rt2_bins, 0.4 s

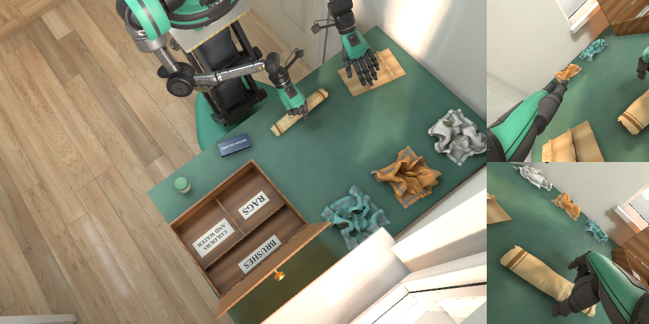R 409 76 846, 1 0 -100, 100 3 1, 54, tips 15 0 126, 15 94 127, 7 43 73, -10 40 65, -22 39 59. L 440 291 933, 14 -2 -99, -98 17 -14, 30, tips 56 -104 74, 27 -143 97, 4 -154 102, -18 -145 97, -40 -123 85. Base. Camera 946 -360 2203, -34 11 -93, 59 80 -12

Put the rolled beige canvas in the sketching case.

0 129 128 118 128 128 128 138 128 126 121 128 132 124 128 128 131 128 128 130 128 128 130 128 128 128 128 128 128 176 128 128 128 128 128 128 128 128 128 128 128 128 128 128 128 128 128 128
